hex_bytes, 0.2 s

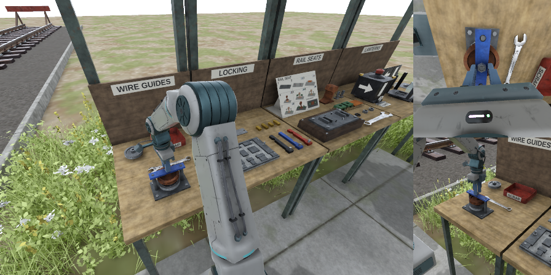R -177 574 554, 0 100 1, -56 -1 83, 27. Base. Camera 1504, 0 60 80, 100 0 0

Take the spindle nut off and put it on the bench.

7FC7FB80081480FD76C14800800800
